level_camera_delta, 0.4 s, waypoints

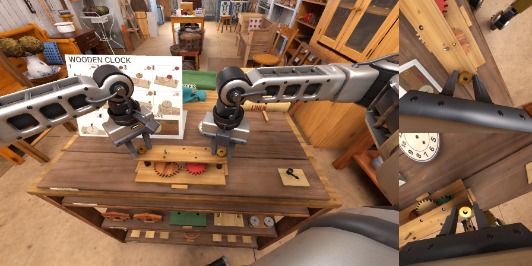R 65 356 277, 0 100 0, 96 0 -29, 35. L -173 355 287, 0 100 0, -72 0 -69, 35. Base. Head -23 45. Camera 468, 0 71 71, 100 0 0

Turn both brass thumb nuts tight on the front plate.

R500500500500403500500 L500500500500404500500 B500500500 E501500
